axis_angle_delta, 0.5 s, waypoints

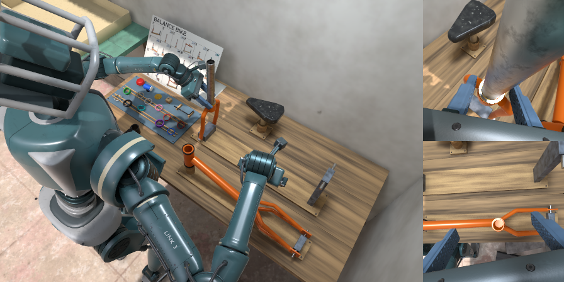R 326 -439 306, 41 7 -91, 18 -98 0, 110. L 509 -97 249, 30 -62 -72, -90 -44 0, 50. Base. Camera -114 -582 1106, 45 35 -82, 61 -79 0

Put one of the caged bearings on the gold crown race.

right position: 0.0 0.0 0.0
left position: -3.5 11.2 -1.2; rotation: -0.07 -0.25 -0.97 0.7; gripper: 4.8
base: 0.0 0.0 0.0
